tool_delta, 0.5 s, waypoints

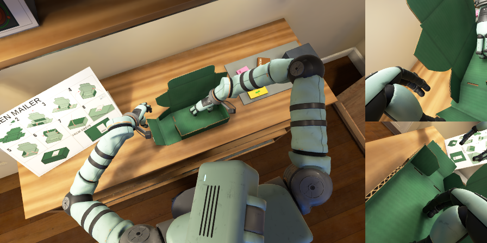R 57 992 384, -1 100 1, -98 0 -20, 52, tips 11 6 104, 17 70 105, 3 71 105. L -162 890 324, 17 98 2, -12 4 -99, 49, tips 13 -9 104, 18 -70 105, 3 -71 105. Base. Camera 1826, -3 94 33, 100 3 0

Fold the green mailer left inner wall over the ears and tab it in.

R500499512500537500501t503501500i501502501m500501501 L500475524512528450501t500500500i500500500m500500500 B500500500
